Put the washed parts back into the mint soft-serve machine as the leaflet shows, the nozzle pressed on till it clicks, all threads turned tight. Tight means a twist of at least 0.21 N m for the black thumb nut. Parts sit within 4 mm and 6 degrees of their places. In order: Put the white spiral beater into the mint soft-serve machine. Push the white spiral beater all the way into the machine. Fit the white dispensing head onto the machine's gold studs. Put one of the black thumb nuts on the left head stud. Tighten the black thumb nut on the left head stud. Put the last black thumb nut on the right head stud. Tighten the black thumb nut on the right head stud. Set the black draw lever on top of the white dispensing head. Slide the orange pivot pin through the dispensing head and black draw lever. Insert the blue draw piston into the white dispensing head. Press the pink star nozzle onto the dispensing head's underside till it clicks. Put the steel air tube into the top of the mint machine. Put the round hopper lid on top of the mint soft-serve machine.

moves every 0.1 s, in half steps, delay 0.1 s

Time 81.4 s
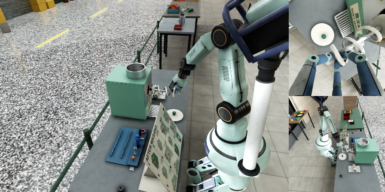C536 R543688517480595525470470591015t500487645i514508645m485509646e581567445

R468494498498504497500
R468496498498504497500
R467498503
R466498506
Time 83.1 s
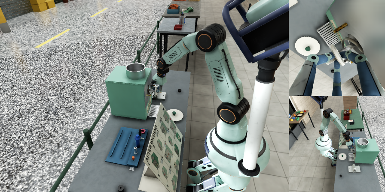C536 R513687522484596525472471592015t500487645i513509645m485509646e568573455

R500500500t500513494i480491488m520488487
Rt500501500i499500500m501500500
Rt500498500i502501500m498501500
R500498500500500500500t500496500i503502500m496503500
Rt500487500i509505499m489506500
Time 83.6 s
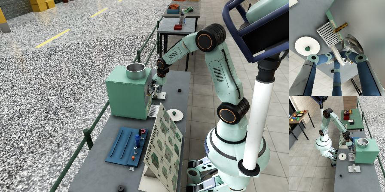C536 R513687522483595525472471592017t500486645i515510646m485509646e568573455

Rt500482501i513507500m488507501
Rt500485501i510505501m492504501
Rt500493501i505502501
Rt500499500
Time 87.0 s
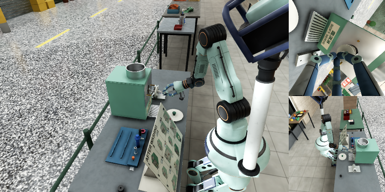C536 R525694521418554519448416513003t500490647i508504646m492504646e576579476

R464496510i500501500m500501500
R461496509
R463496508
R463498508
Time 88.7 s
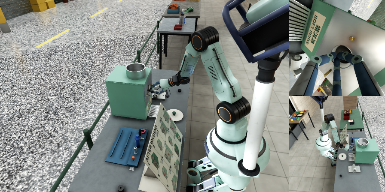C536 R504692526418554519448416513003t500490647i508505646m492505646e567582474

R488502503
R488502503
R488500503
R488500503i500500501
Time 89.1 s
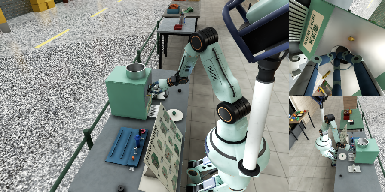C536 R501692526418554519448416513003t500490647i508505646m492505646e566582474

R492500502m500500501
hold
Ri501501501
Rm499501501
hold
R506500499
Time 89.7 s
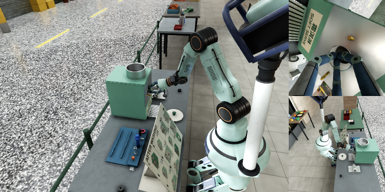C536 R501692526418554519448416513002t500490647i508504647m493504647e566583474

R525500495i501502501
R543500491t500489500i510507500m490506500
R556500488t500477499i520512499m480512499
R564504499495512496500t500467499i529516499m471517499
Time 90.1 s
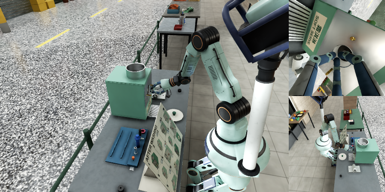C536 R509692525418554519448416513020t500481647i515509647m485509647e569581474

R572510520489530490500t500473500i525514500m475514500
R576518546483550487500t500484500i516509500
R573524568476566484500
R563524584475574485500
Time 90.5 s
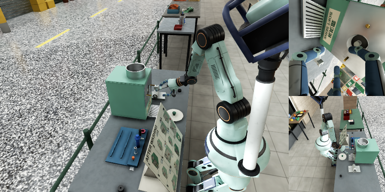C536 R523695532429562535449422535073t500455647i538522647m462522647e573579473

R550522589474576487500
R537520590475578489500
R527516589474578492500
R519514587474578495500
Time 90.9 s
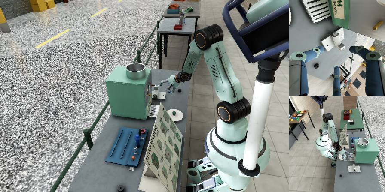C536 R535700554465577554479438576075t500454647i540523647m460522647e570580474

R510512584473576497500
R501508581472576500500
R493502578470576504500
R482500571469574507500
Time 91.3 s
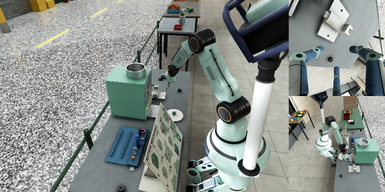C536 R537703571495588547526456586075t500454647i540523647m460522647e564589482

R466504560466574509500
R453504546464570510500
R442502539465568511500
R437506530469564514500
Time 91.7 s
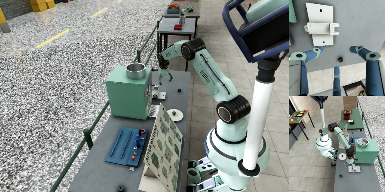C536 R528703581508598520572481566075t500454647i540523647m460522647e558608497

R435512524472560516500
R445524516479550515500
R461542509485536514500
R477552504492520510500
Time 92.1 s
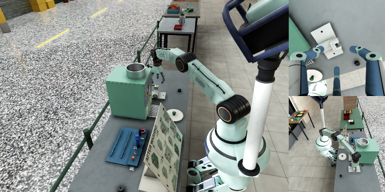C536 R516709584502600501593498536075t500454647i540523647m460522647e555633508

R492550502498508504500
R498534501
R500516500
hold
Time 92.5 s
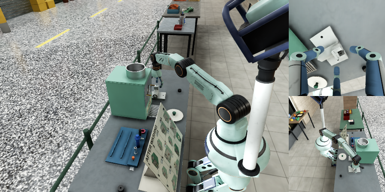C536 R515717585500600500595500533075t500454647i540523647m460522647e555638509

hold
R500512500
R501526502499500498500
R503534501
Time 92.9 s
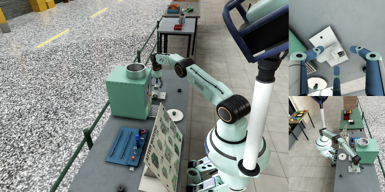C536 R515720585501600500594499533075t500454647i540523647m460522647e555641510

R503538501
R500536500
R500536500
R500538500
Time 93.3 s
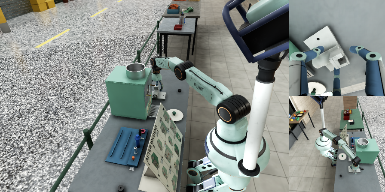C536 R515728585501600500594499533075t500454647i540523647m460522647e555645510

R500536500t500506500i495497500m505497500
R500530500t500512500i490494500m511494500
R501518502t500512500i490494500
Rt500512500i489494500m511494500
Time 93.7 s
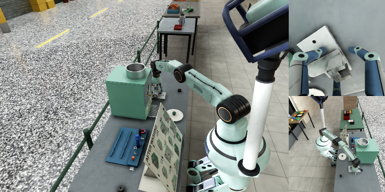C536 R515734585501600500594499533058t500464647i532519647m468518647e555650511

R500502500t500513500i489494500m511494500
Rt500512500i489494500m510494500
Rt500511497i487492495m514492495
Rt500524487i471483481m530482480
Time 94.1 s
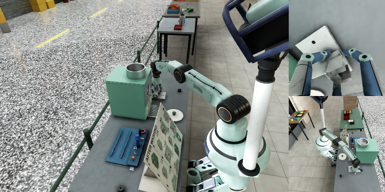C536 R515734585501600500594499533036t500474648i520512646m476515648e555650511

Rt500536476i462478465m543474462
Rt500534478i469483473m540473464
Rt500533479i470483475m538473466
Rt500527485i476487482m532475475
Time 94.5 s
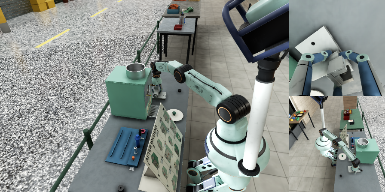C536 R515735585501600500594499533027t500476645i514508642m480516645e555650511

R502498499498500501500t500525486i477487484m530475477
Ri477488484
Rm530474477
hold
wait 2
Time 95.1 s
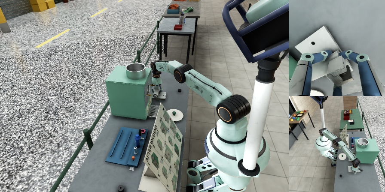C536 R516735585501600500594499533028t500476645i513508642m479515646e555650511

R500496500m529474476
hold
R501496497
Ri478489484m529473476
hold
R500496500
